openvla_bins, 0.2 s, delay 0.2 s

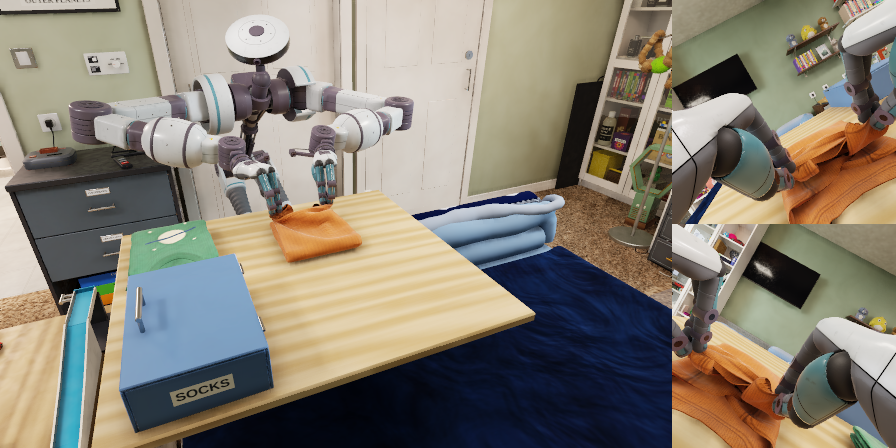R -166 -45 1136, 39 92 -8, 38 -24 -89, 0, tips 21 48 153, 25 65 155, 6 60 154. L -32 -72 1186, 7 98 -18, -16 19 97, 0, tips 19 -49 154, 29 -65 155, 6 -62 153. Base. Camera 1407, -2 -89 -46

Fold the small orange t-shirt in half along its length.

129 130 124 128 128 128 0 128 128 128 128 128 128 128 128 128 130 130 124 128 128 128 0 128 128 128 128 128 128 128 128 128 123 129 128
